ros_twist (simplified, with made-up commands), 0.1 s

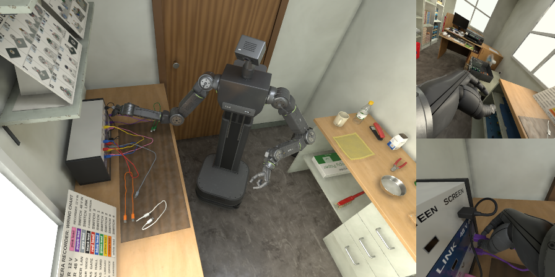R 234 -799 130, 29 -62 -73, -91 -42 -1, 1, tips 12 30 104, 13 49 105, 6 38 53, -8 35 48, -18 34 43. L 501 180 202, 56 -74 -37, -76 -64 11, 13, tips 13 -21 104, 13 -57 105, 5 -36 63, -8 -34 55, -18 -33 50. Base. Camera 1190 46 1282, -64 -12 -76, -28 96 8

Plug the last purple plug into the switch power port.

right_twist: {linear: {x: 0.000, y: 0.000, z: 0.000}, angular: {x: 0.03, y: -0.01, z: 0.00}}
right_gripper: {position: 0.000}
right_thumb: {thumb_x: 0.000, thumb_y: 0.000, thumb_z: 0.000}
right_index: {index_x: 0.000, index_y: 0.000, index_z: 0.000}
right_middle: {middle_x: 0.000, middle_y: 0.000, middle_z: 0.000}
right_ring: {ring_x: 0.000, ring_y: 0.000, ring_z: 0.000}
right_little: {little_x: 0.000, little_y: 0.000, little_z: 0.000}
left_twist: {linear: {x: 0.000, y: 0.000, z: 0.000}, angular: {x: 0.00, y: 0.00, z: 0.00}}
left_gripper: {position: 0.013}
left_thumb: {thumb_x: 0.000, thumb_y: 0.000, thumb_z: 0.000}
left_index: {index_x: 0.000, index_y: 0.000, index_z: 0.000}
left_middle: {middle_x: 0.000, middle_y: 0.000, middle_z: 0.000}
left_ring: {ring_x: 0.000, ring_y: 0.000, ring_z: 0.000}
left_little: {little_x: 0.000, little_y: 0.000, little_z: 0.000}
cmd_vel: {linear: {x: 0.000, y: 0.000}, angular: {z: 0.00}}
